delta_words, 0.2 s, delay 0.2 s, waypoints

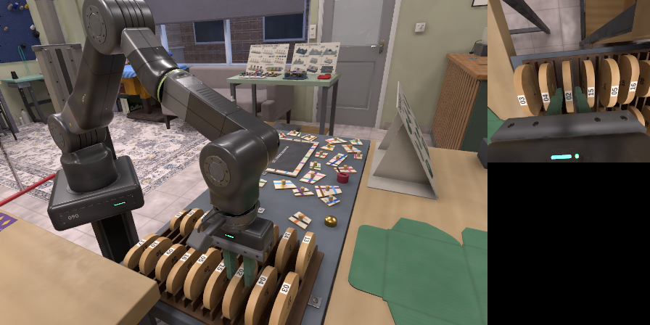R -25 390 354, 0 100 0, -89 -1 46, 24. Base. Camera 464, -2 43 90, 100 5 0

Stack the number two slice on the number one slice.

R right 0 tipaway 0 close 24 B500500500
